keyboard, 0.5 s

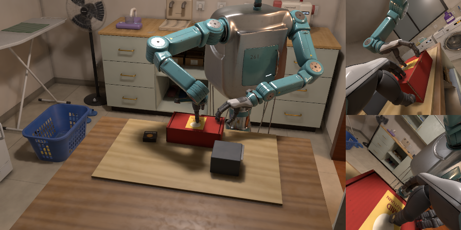R 116 725 1312, 7 98 18, 20 -19 96, 76, tips 15 1 124, 21 92 125, 4 92 125. L 228 752 1305, -49 86 -10, 78 49 39, 57, tips 15 -11 124, 21 -83 125, 4 -83 125. Base. Camera 834, 0 49 87, 100 0 0

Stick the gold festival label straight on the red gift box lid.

R> d10 r4 w51 x1 thumb 0 -2 1 index 0 3 0 middle 0 4 0 L> d2 r4 s1 z4 thumb 0 5 0 index 0 -4 0 middle -1 -6 1
